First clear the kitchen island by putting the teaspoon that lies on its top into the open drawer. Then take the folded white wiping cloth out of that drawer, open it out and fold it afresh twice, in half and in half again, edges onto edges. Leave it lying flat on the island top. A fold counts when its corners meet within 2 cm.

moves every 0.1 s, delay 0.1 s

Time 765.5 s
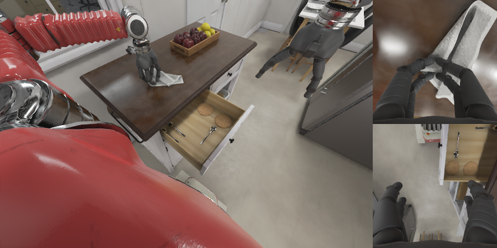C558 R582567333500600500421500561126t518426647i518574647m482574647r482426647e613519258 L461601377500600508546493589002t518509646i518491646m482491646r482510646e392538331

L488500484
L493499490i500498501
hold
hold
hold
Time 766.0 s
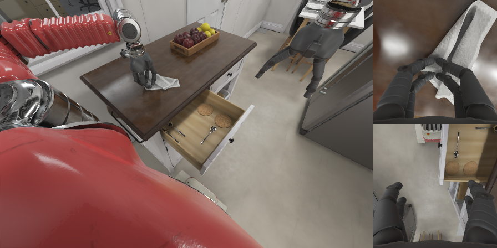C558 R582567333500600500421500561126t518426647i518574647m482574647r482426647e613519258 L458602372500600508546493589002t518509646i518491647m482491646r482510646e387539326

hold
L500500501t500504500i500494500m500496500r500503500
L500500502499500500500t500508500i500489500m500492500r500507500
L501500502498500501500t500510500i500484500m500488500r500511500
L501500503t500511500i500481500m500485500r500512500
L501500503499500500500t500511500i500479500m500482500r500512500
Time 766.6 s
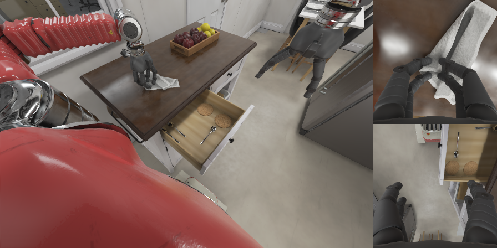C558 R582567333500600500421500561126t518426647i518574647m482574647r482426647e613519258 L458602373500600506546494589016t518516646i518484646m482485646r482515646e388538327

L501500502499500500500t500511500i500479500m500480500r500511500
L501500501t500511500i500479499m500479499r500511500
L500500502t500511500i500480499m500479499r500513500
L500500502499500501500t500511500i500481499m500480499r500512500
L501500502t500511500i500482499m500482499r500512500
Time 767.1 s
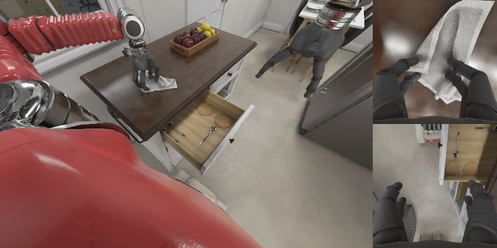C558 R582567333500600500421500561126t518426647i518574647m482574647r482426647e613519258 L459602375499600505546496589061t518534646i518457645m482459645r482532646e389538329

L501499502t500511500i500484498m500484498r500512500
L501499502t500511500i500486498m500485498r500514500
L501499503t500511500i500488499m500490500r500517500
L501499503t500511500i500496501m500499502r500519499
L501498502t500511500i500503503m500502503r500518498
